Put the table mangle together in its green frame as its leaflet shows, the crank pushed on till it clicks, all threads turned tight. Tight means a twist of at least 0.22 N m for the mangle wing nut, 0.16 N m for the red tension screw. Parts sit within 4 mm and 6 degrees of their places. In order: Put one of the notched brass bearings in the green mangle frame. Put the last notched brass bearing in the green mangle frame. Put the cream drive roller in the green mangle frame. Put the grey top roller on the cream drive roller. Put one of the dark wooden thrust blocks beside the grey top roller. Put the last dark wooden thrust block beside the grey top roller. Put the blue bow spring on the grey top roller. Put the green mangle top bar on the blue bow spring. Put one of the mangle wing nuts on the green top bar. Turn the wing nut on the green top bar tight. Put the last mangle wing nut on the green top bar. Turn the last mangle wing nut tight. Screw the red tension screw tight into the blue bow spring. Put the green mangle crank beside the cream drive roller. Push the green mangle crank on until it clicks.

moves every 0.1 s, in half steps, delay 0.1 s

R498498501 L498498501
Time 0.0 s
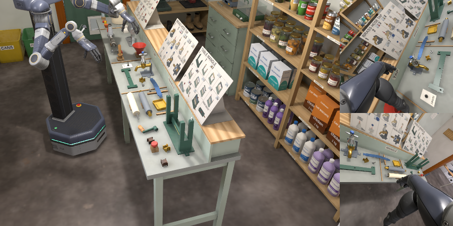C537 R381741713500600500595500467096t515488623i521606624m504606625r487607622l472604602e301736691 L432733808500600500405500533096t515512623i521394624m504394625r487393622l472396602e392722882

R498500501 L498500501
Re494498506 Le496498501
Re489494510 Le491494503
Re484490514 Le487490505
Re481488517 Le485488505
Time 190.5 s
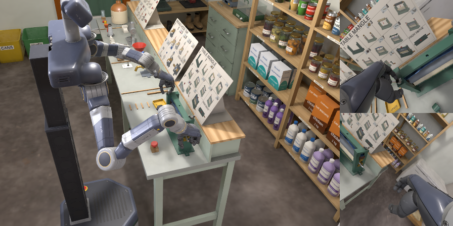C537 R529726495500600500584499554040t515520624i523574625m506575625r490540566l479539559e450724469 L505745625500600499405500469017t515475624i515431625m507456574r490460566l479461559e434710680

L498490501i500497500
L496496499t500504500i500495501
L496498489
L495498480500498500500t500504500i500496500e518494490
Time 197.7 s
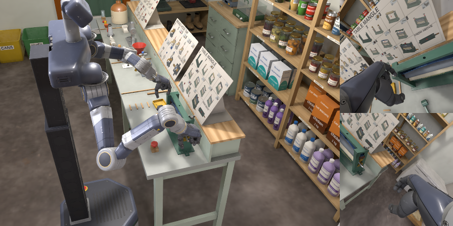C537 R529726495500600500584499554040t515520624i523574625m506575625r490540566l479539559e450724469 L499744616500600500417500444035t515487624i516417626m507456574r490460566l479461559e445712670

Li499505499
hold
L497498503500498500500i499500500
L493498509i499499500e498494507
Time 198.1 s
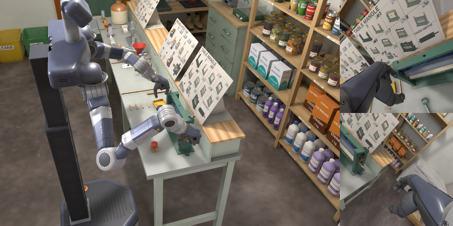C537 R528726495501600500584499554040t515520624i523574625m506575625r490540566l479539559e450724469 L497744617500600500417500444031t515486624i516425625m507456574r490460566l479461559e444713671

L487500517500498500500i499498500
L487500524i499497500
L494500525500496500500i499496501
L503500527
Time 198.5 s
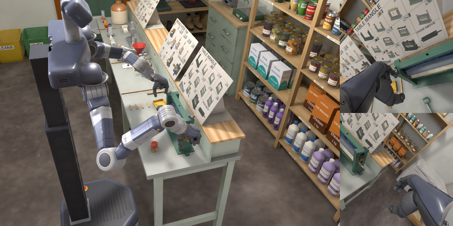C537 R529726495500600500584499554040t515520624i523574625m506575625r490540566l479539559e450724469 L496744619500600501418500443032t515486624i515424625m507456574r490460566l479461559e442712673

L510500524i499496500
L517500519500496500500i499495500
L521500512i499494500
L524500502i499493500
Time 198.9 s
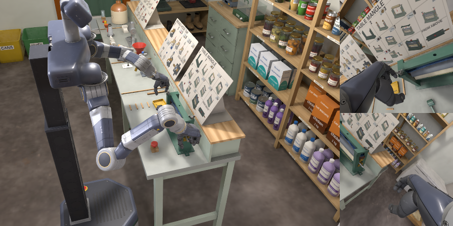C537 R528726495501600500584499554040t515520624i523574625m506575625r490540566l479539559e450724469 L498744624499600501419500441032t515486624i515424625m507456574r490460566l479461559e440712675

L524500496499498498500
L519498487i500495500
L514498480500498500500i501496500e522490484
L509498478500498500500
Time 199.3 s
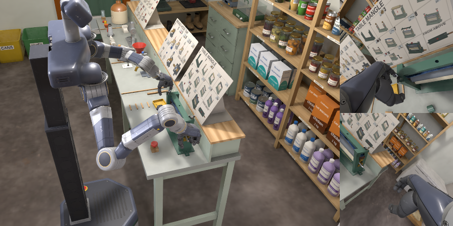C537 R529726495501600500584499554040t515520624i523574625m506575625r490540566l479539559e450724469 L503744623500600500420500440034t515486624i513418625m507456574r490460566l479461559e443711673

L500500475500498500500t501499500i502500500
L491500475t501497500i502503500
L486500479499498498500t501492499i502509500m500500498r500500498l500499499
L482500485t501488499i502514500m500500497r500500497l501500497
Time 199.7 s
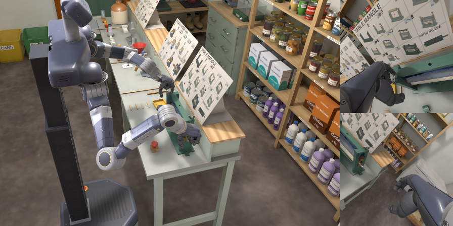C537 R529726495501600500584499554040t515520624i523574625m506575625r490540566l479539559e450724469 L504744618499600501422500438036t515486624i514414625m507456574r490460566l479461559e447711669

L478500491498498501500i501514500m500500497l501500497
L474498498t500493499i501512499m500500497r500500497l501500497
L473500507t500498499m500500497r500500497l501500497
L476500517501498502500t500492499i500512498m500500497
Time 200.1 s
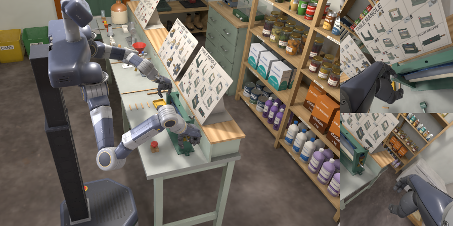C537 R529726495500600500584499554040t515520624i523574625m506575625r490540566l479539559e450724469 L501744616500600500423500437019t516474623i516423626m507456570r490460563l479461556e447712668

L481500524501496502500t500492499i500512498m500500497r500500497l500500498
L488490519t499508502i499500501m500500503r500500502l500500502
L491476512t499510502i498499501m500500506l499499505e508484504
L501476515
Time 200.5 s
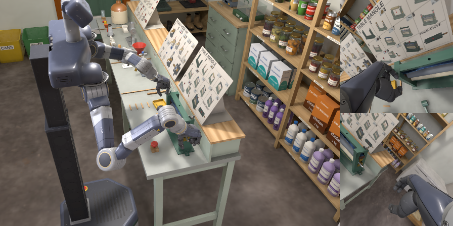C537 R529726494500600500584499554040t515520624i523574625m506575625r490540566l479539559e450724469 L499744618499600500423499437010t516469623i518431625m507456568r491460560l479461554e445713670

L514486523t500502500i497498500m500500504r499500502
L524494526i497497500r499500502l500500501
L529498524t500498500i499501500r500500503l500501501
L527500518t500494499i500506499m500500499r500500502
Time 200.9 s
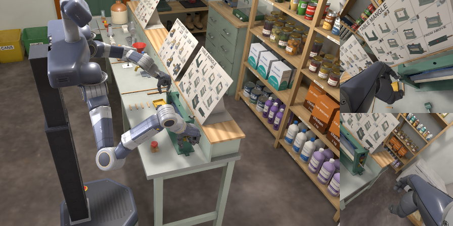C537 R528725495501600500584499554040t515520624i523574625m506575625r490540566l479539559e450724469 L502740622499600500424499436020t515477624i515429626m507456574r490460564l478460559e446710671

L522498515t500499500i500502500m499500500
L513498512i500499500r500500501l501500500
L502498506
hold
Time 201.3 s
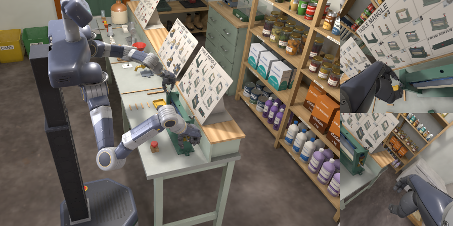C537 R529726495500600500584499554040t515520624i523574625m506575625r490540566l479539559e450724469 L507740625499600500424499436016t515475624i515431625m506457574r490460566l478461560e446709672

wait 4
L498498501
hold
hold
L496500501499486498500e510496492
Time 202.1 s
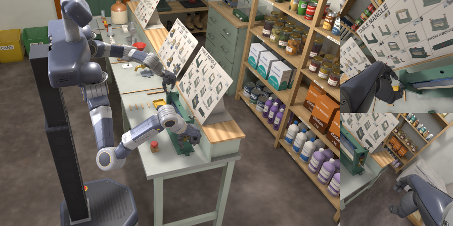C537 R529726495500600500584499554040t515520624i523574625m506575625r490540566l479539559e450724469 L507740625499600500424499436017t515476624i515431625m506456575r490460566l479461560e446709671

L496500501499470498500
L499500503502458499500
L498502501500448500500e536480468
L496504499500444500500e545430484
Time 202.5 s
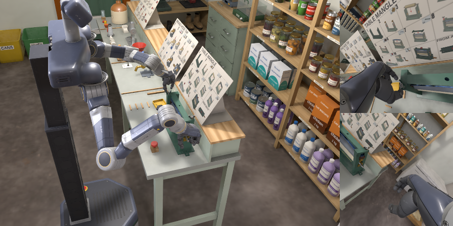C537 R528726495501600500584499554040t515520624i523574625m506575625r490540566l479539559e450724469 L508740625500600500438500422017t515476624i515431625m506456575r490460566l479461560e449709667

L497502503500442500500e549402487
L497498503500442500500e543406478
L496498501500446500500e533426474
L496498501500454500500e523450475
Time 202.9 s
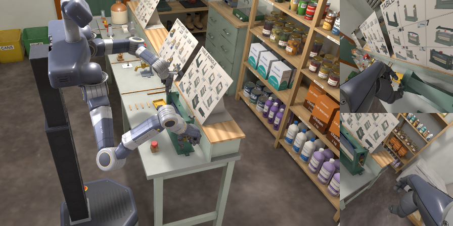C537 R529726495500600500584499554040t515520624i523574625m506575625r490540566l479539559e450724469 L507741625500600500477500403017t515476624i515431625m506456575r490460566l479461560e459692663

L499500503500464500500e517464477
L499508503500478500500
L496516501500488500500e504496492
L496520501e502496495
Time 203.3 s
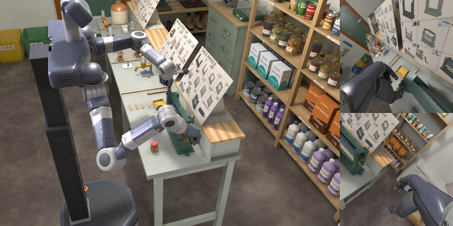C537 R529726495500600500584499554040t515520624i523574625m506575625r490540566l479539559e450724469 L508742625500600501505501400017t515476624i515431625m506456575r490460566l479461560e463684659

L498520501t500496500i500503500e501494497
L496512501i500504500
L496502501t500496500i500504500
Lt500496500i500504500
